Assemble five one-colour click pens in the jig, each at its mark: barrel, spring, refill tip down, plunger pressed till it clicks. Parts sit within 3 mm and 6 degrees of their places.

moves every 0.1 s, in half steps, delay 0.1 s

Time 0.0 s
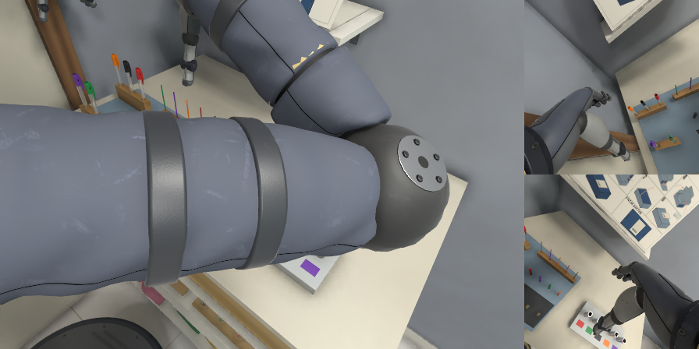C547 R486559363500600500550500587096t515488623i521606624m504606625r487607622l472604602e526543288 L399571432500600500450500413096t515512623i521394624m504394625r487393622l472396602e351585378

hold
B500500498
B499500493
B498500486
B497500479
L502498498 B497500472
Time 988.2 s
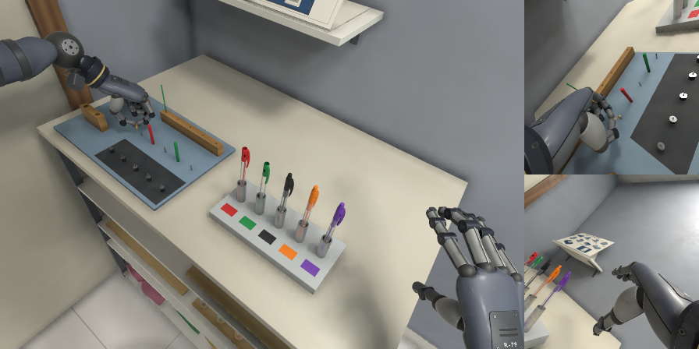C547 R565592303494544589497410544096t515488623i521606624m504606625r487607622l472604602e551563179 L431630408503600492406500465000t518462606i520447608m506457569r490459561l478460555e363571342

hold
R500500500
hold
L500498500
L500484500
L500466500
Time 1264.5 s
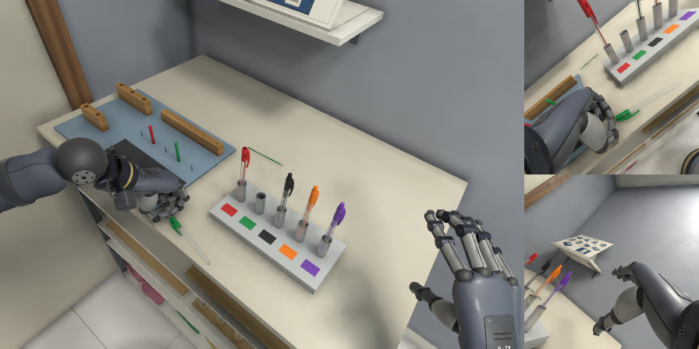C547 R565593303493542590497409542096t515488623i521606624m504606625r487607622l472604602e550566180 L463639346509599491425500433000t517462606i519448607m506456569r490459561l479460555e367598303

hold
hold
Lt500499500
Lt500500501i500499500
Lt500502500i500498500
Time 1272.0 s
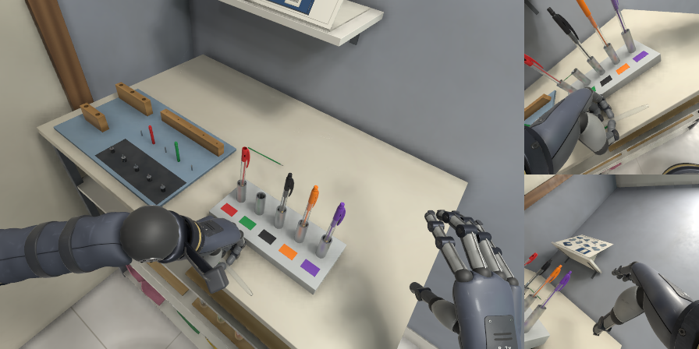C547 R565594303493542590497409542096t515488623i521606624m504606625r487607622l472604602e550566180 L495639319507600494436500423000t517464606i519447608m507455565r490458557l478459552e395606299

hold
hold
hold
Lt501498500i500502499
Lt500501500i500501500
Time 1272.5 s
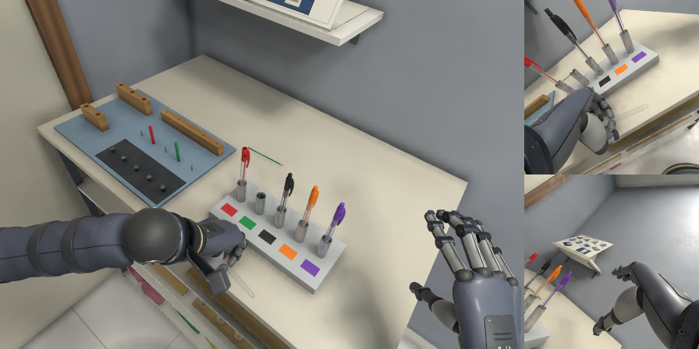C547 R565593303493542590497409542096t515488623i521606624m504606625r487607622l472604602e550566180 L495639319507600494436500423000t517464606i519447608m507455565r490458557l478459552e396605300

Lt500502500i500498500
Lt500503500i500497500
hold
Lt500501500i500497500m500500501r500500501l500500501
Lt500501500i499495500m500501505r500501504l501502503
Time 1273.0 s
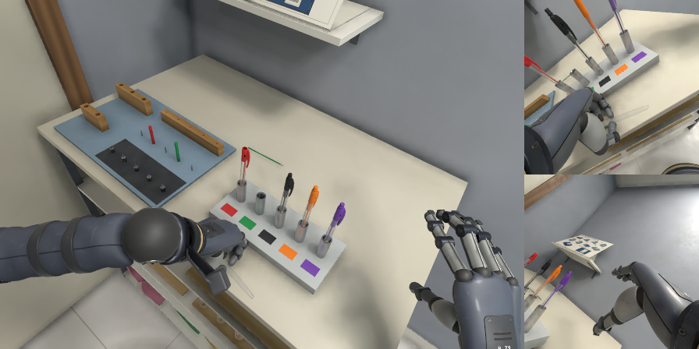C547 R565593303493542590497409542096t515488623i521606624m504606625r487607622l472604602e550566180 L495639319507600493436500423003t517467606i519444608m507455565r490458558l478459552e396605300

Lt501500500m500500506
Li499497500m500500506r500500504l501502503
Lm499500504r500499503l500501502
Lt500502500i500497500r500500502l500500502
Lm500500502r500500502l500500502
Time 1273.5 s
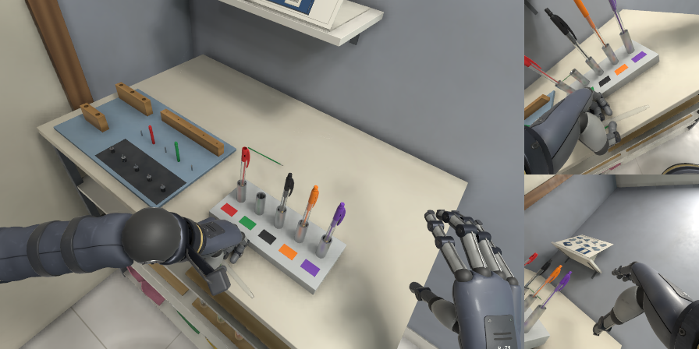C547 R565593303493542590497409542096t515488623i521606624m504606625r487607622l472604602e550566180 L495639319507600493436500424006t518468606i518438608m506456573r490459563l479462557e396605300

hold
Lr500500502l500500502
Lr500501501
Lr500501501
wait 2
L498486500e498496514
L492470501t500499500e497496521
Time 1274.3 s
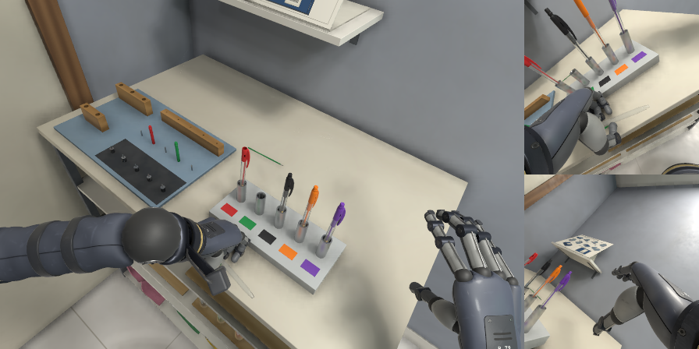C547 R565593303493542590497409542096t515488623i521606624m504606625r487607622l472604602e550566180 L495638319507600493436500424008t518469606i518436608m506456574r490460566l478461560e396605301

L481460511t500497499i500503498m500500499r500500499l501499499e489496520
L469456521t500498500i500503500m500501500r500500501l501500500e479494519
L449460540t500499499i500502499r500500499e458488528
L432470557t500497499i500503499m500500497r500500497l500500498e438482535
L423474566t500501500i500501500m499500500r499500500l500499500e427476539
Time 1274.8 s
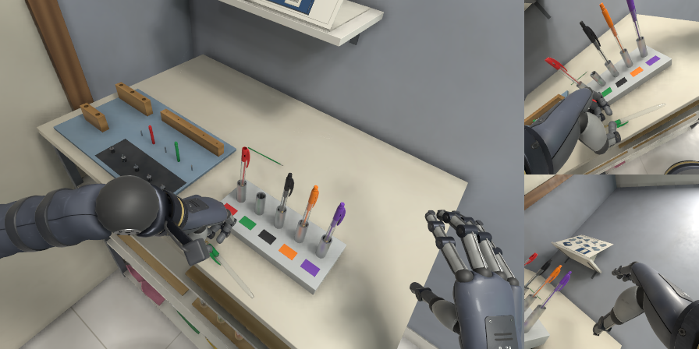C547 R565593303493542590497409542096t515488623i521606624m504606625r487607622l472604602e550566180 L487628325507600494436500423004t518467605i518439607m507457574r490460565l479461559e391603306

L423472570t500499500i500503500m500500499r500500499l500499499e425470539
L430472575t500501501i500499501m500500502r500500502l500500502e431466542
L443476581500498500500e446464542
L479480592500496500500
L513486599500494498500
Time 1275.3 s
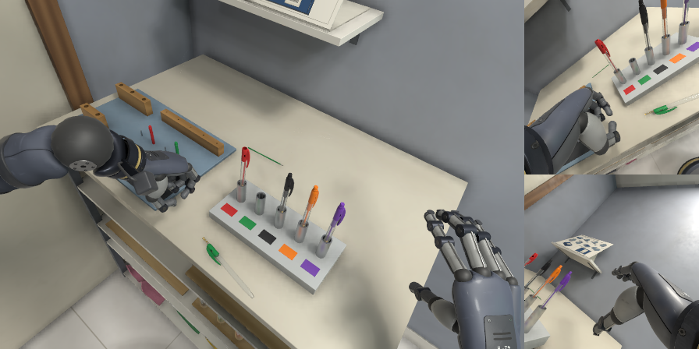C547 R565593303493542590497409542096t515488623i521606624m504606625r487607622l472604602e550566180 L469622345508599494436500423004t518467606i518439608m506457574r490460566l479461560e373595317

L541492599498492498500
L554496593498492498500
L560498590500492498500
L558500591502492498500
L558506591502494500500
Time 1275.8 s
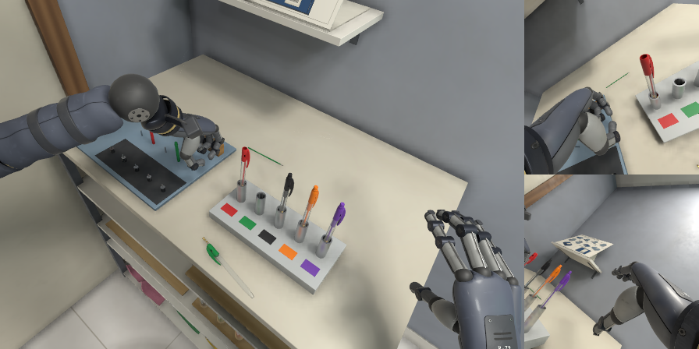C547 R565593303493542590497409542096t515488623i521606624m504606625r487607622l472604602e550566180 L481620371510599492442500419004t518467606i518439608m506457574r490460566l479461560e386592328

L558516589500494500500
L557532585
L556542581
L551544571
L542540563
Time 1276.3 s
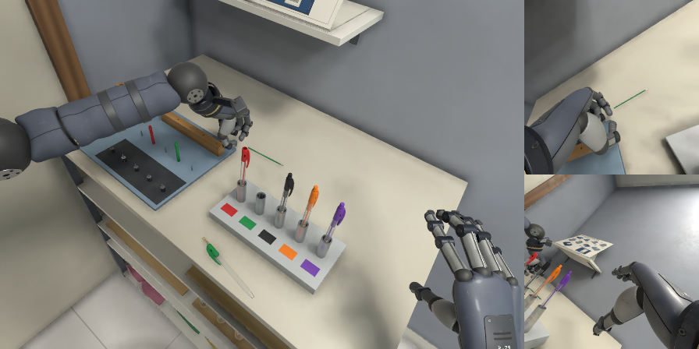C547 R565593303493542590497409542096t515488623i521606624m504606625r487607622l472604602e550566180 L497627394510599492444499417004t518467606i518439608m506457574r490460566l479461560e407587336

L531532546
L520522529
L510512513
hold
hold
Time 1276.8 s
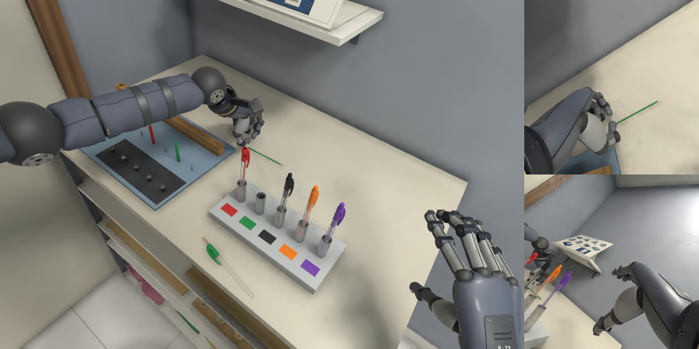C547 R565593303493542590497409542096t515488623i521606624m504606625r487607622l472604602e550566180 L503633403510599492444499417004t518467606i518439608m506457574r490460566l479461560e419581339

hold
L500510500502500500500
L500520500
L502528498500502500500
L502528500
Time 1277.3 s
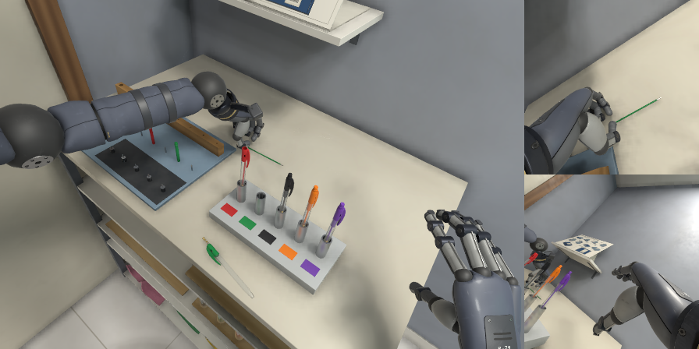C547 R565593303493542590497409542096t515488623i521606624m504606625r487607622l472604602e550566180 L503635403510599493444500417004t518467606i518439608m506457574r490460566l479461560e419582338

L500524500
L500518500
L500512500
hold
L500506498500500500500
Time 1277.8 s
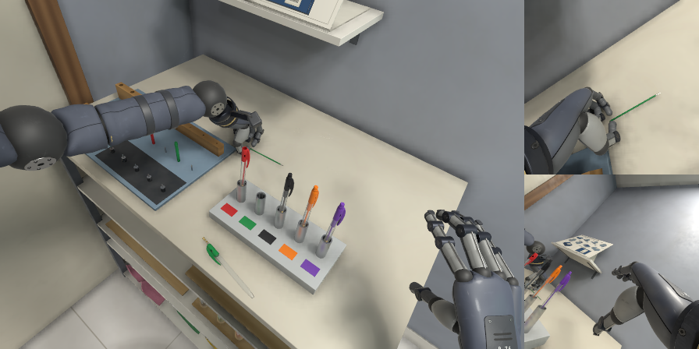C547 R565593303493542590497409542096t515488623i521606624m504606625r487607622l472604602e550566180 L503640403511599493444501417004t518467606i518439607m506457574r490460566l479461560e421582338

Lt500496501i500503501
Li500504501
Li500505500
Lt500498500i501505500
Li501505500
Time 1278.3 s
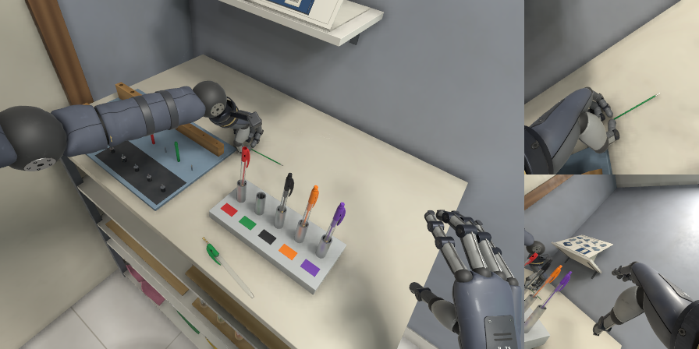C547 R565593303493542590497409542096t515488623i521606624m504606625r487607622l472604602e550566180 L503640403511599494444501417000t518463606i519444608m506457574r490460566l479461560e421582337

Lt500498500i501505500
Li500503500
Lt500497500
Lt500501500l500500499
Lt500498498i500503498m500500498r500500498l500500498
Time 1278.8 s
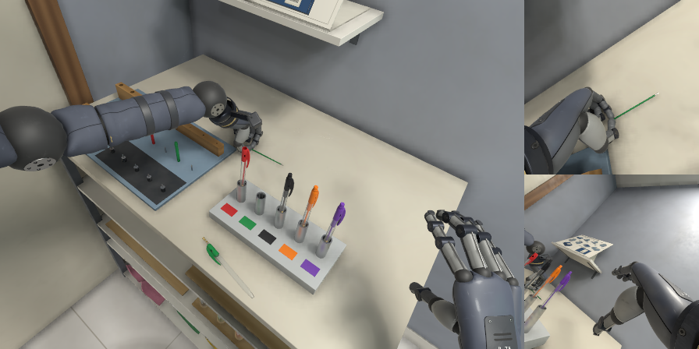C547 R565593303493542590497409542096t515488623i521606624m504606625r487607622l472604602e550566180 L503640403511599494443501418000t517461606i519448608m506457574r490460566l478461560e421582337

L498506500m500500497r500500497l501500497
Lt501497499i501504499m500500497r500500497
Lm500500497r500500497l501499497
Lm500500497r500500497
hold
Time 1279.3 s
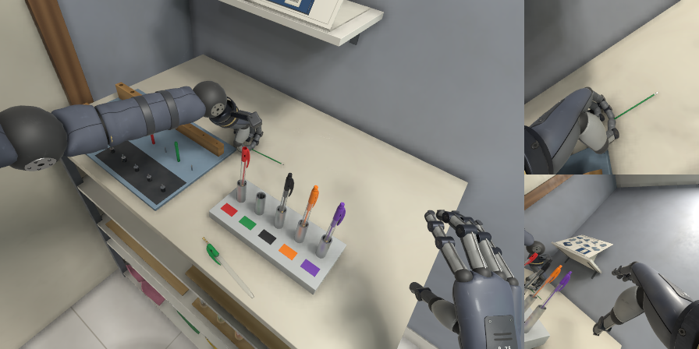C547 R565593303493542590497409542096t515488623i521606624m504606625r487607622l472604602e550566180 L503640403511599494443501418000t518462606i520449608m506457570r490460562l479460556e421582337

Li500503498m500500497r500500497l500500498
L498500498
L498496498
L498488500m500499498r500499499l500499499
L500482500
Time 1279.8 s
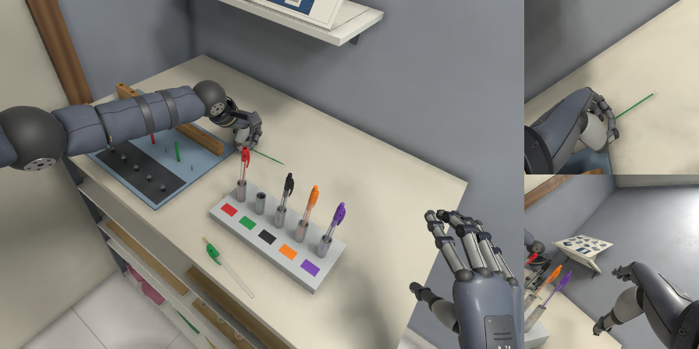C547 R565593303493542590497409542096t515488623i521606624m504606625r487607622l472604602e550566180 L503639403510599493444500417000t518462606i519449608m507456566r490460559l479460553e420582338

L500480500
L500480500m500500499r500499499l500500499
L500482500
L500486500
L500492500
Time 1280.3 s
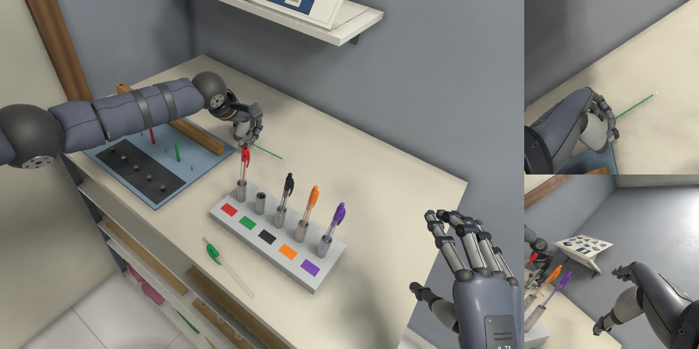C547 R565593303493542590497409542096t515488623i521606624m504606625r487607622l472604602e550566180 L503634403510599493444501417000t518462606i519449608m507456564r490458558l478459552e420582338

hold
hold
hold
L494488503500502498500
L485472506500504498500
L472458502500508498500e460498516
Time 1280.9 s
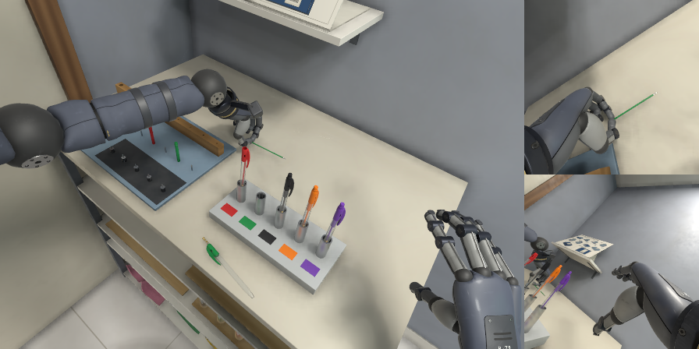C547 R565593303493542590497409542096t515488623i521606624m504606625r487607622l472604602e550566180 L503633403511599493443501418000t518462606i519449608m507456564r490458558l478459552e419582339

L460452490499510496500
L448466465498510498500
L441484440498512500500
L439496426500512500500
L440500422500510500500
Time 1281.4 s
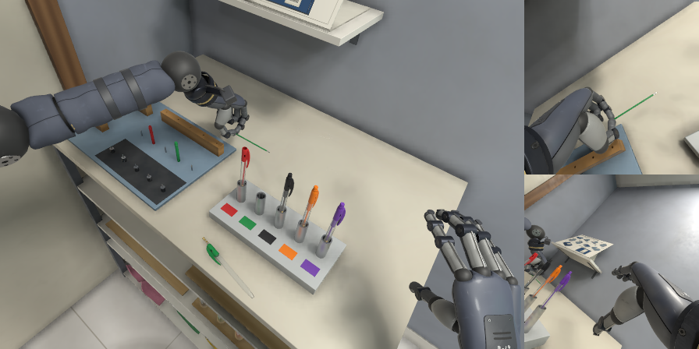C547 R565593303493542590497409542096t515488623i521606624m504606625r487607622l472604602e550566180 L492624396512599492436501423000t518462606i519449608m507456564r490458558l478459552e403585339

L440502422498510500500
L440502424498510500500
L440502424498510500500
L442504424498510500500
L449510429498510500500
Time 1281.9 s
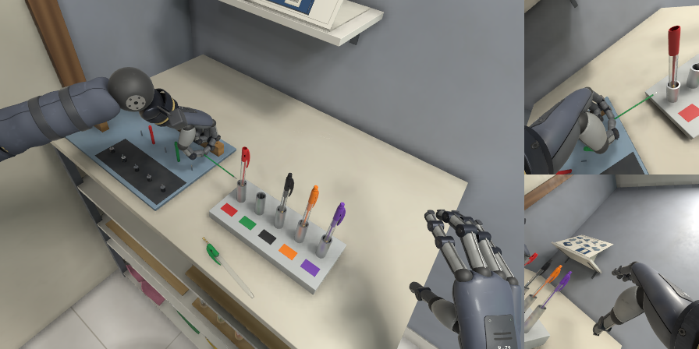C547 R565593303493542590497409542096t515488623i521606624m504606625r487607622l472604602e550566180 L474624374511599491429502430000t518462606i519449608m507456564r490458558l478459552e376589329

L460518437500510500500
L472528446500508500500
L481536450498508500500
L487540455498508500500
L491538463500508500500
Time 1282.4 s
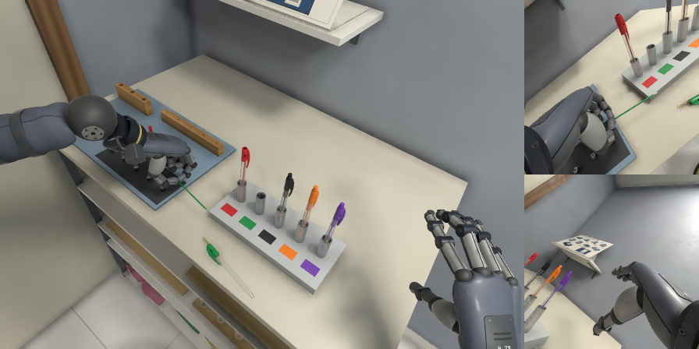C547 R565593303493542590497409542096t515488623i521606624m504606625r487607622l472604602e550566180 L466629359510599490424502435000t518462606i519449608m507456564r490458558l478459552e366589323

L494530475500506500500
L498522486
L499518496
L500516498
L500510500
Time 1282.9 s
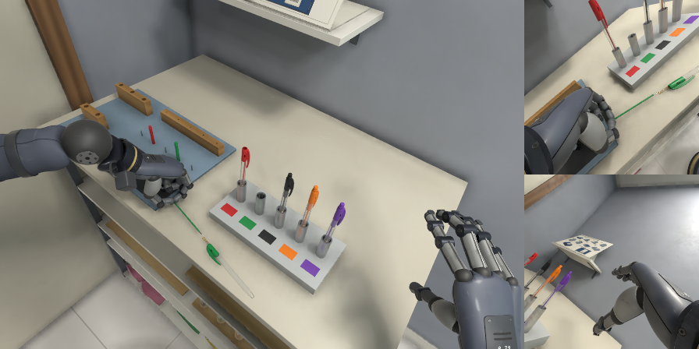C547 R565593303493542590497409542096t515488623i521606624m504606625r487607622l472604602e550566180 L464637354510599490421501439000t518462606i519449608m507456564r490458558l478459552e364591318

L500504500
Lt499497499r499499500
hold
hold
L502502500
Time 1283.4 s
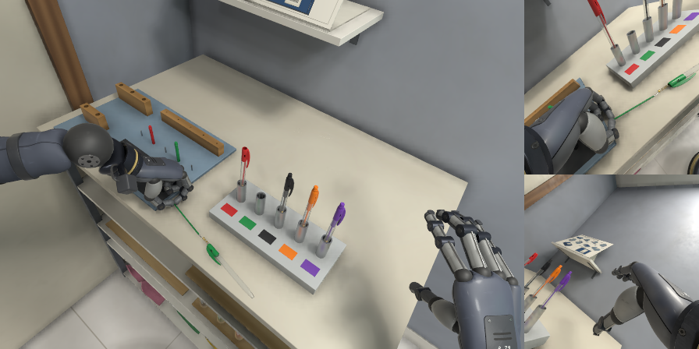C547 R565593303493542590497409542096t515488623i521606624m504606625r487607622l472604602e550566180 L464638353510599489421501438000t517462606i519449608m507456564r490458558l478459552e364591318

hold
L500504498498500498500
L500502498
L502502498t500499499i501502498m500500501r500500501l501500501
L504500497m500500502r500501502l501500502
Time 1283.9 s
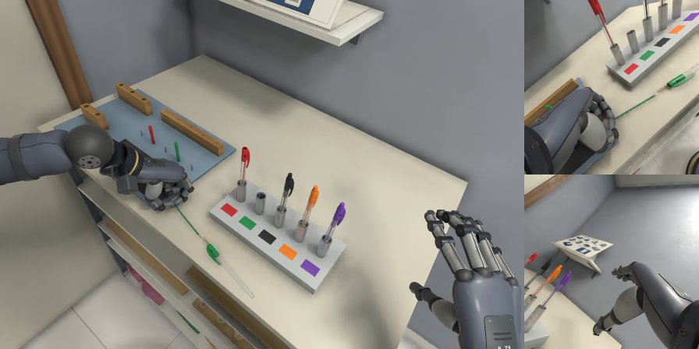C547 R565593303493542590497409542096t515488623i521606624m504606625r487607622l472604602e550566180 L464639353511599488421501438000t517462606i519449608m507456564r490458558l478459552e364591318

L504500497i500502499m500500503
L503500495
L505500495
L505500495
hold
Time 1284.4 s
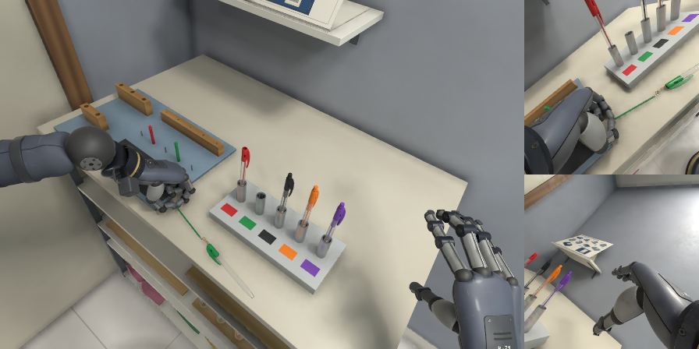C547 R565593303493542590497409542096t515488623i521606624m504606625r487607622l472604602e550566180 L466639352511599489421501438000t517462606i519449608m507456567r490458560l479459554e365592318

L500500498
hold
hold
L496498503
L495496505
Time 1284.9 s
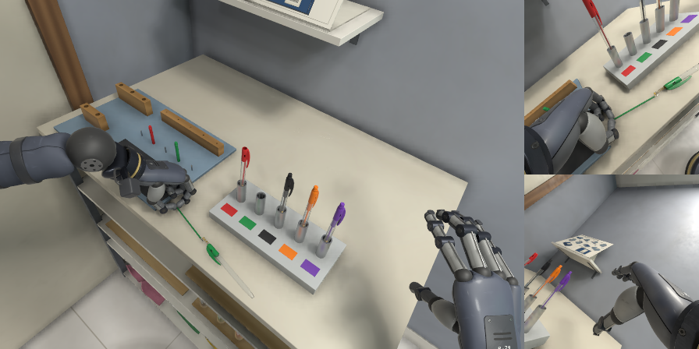C547 R565593303493542590497409542096t515488623i521606624m504606625r487607622l472604602e550566180 L466639352511599488421501438000t517462606i519449608m507456567r490458560l479459554e365592317

L495496505
L495496507502500502500
L495498507
L495498505
L496500503
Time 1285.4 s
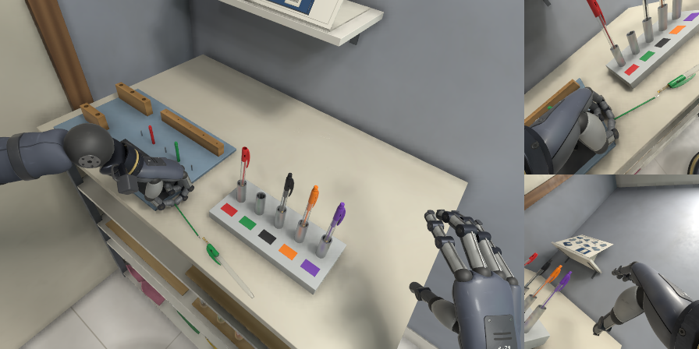C547 R565593303493542590497409542096t515488623i521606624m504606625r487607622l472604602e550566180 L464638354510599490421501438000t517462606i519449608m507456567r490458560l479459554e364591318

hold
hold
L500500500498500498500
L500498500496498499500
L500498500496496499500
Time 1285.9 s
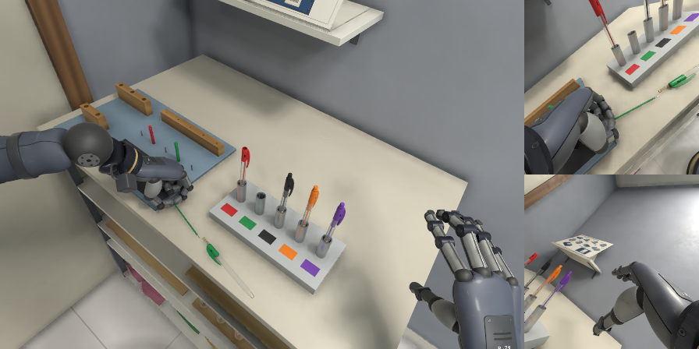C547 R565593303493542590497409542096t515488623i521606624m504606625r487607622l472604602e550566180 L464638354511599488421501438000t517462606i519449608m507456567r490458560l479459554e364591318

L502500500496494499500
L502502498
L502502498498496498500
hold
hold
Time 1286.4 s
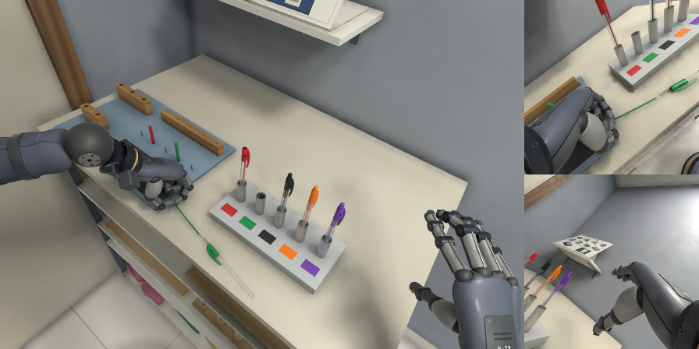C547 R565593303493542590497409542096t515488623i521606624m504606625r487607622l472604602e550566180 L465638353512598486424500435000t517462606i519449608m507456567r490458560l479459554e364591318

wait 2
L500498500
L500496502
L500496502
L500496502
L500496500
